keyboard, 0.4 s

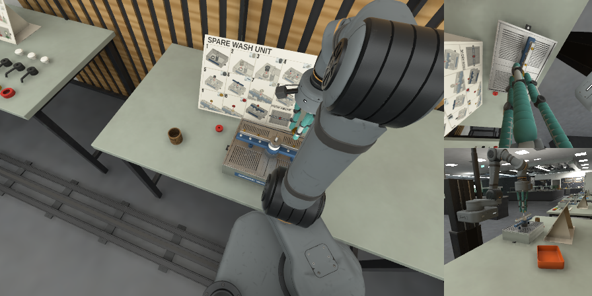R 234 547 374, 1 100 1, 63 0 -78, 27. Base. Camera 1580, 0 87 49, 100 0 0

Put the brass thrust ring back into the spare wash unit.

> a46 f12 s4 x27
